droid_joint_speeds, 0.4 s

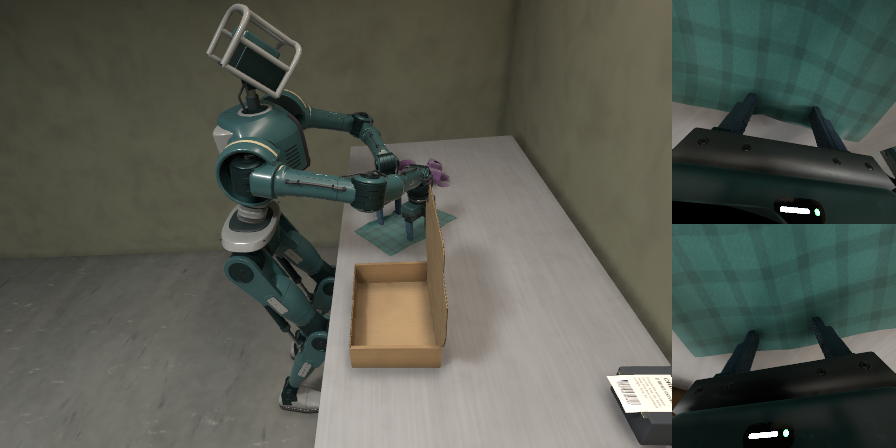R joints 82 11 -105 74 87 -72 -70, 496 -23 14, 1 0 -100, 72 69 0, 75. L joints 66 29 -87 104 67 -86 29, 402 75 14, 2 0 -100, -72 -69 -1, 75. Torso joints 384. Base. Camera 404 -1156 828, -13 82 -56, 99 8 -11

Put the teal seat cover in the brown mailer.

[0.01, 0.00, 0.00, 0.01, 0.00, 0.00, 0.01, 0.41, 0.01, -0.01, 0.00, -0.02, 0.02, -0.01, -0.01, 0.41, -0.001, 0.000, 0.000, 0.000]
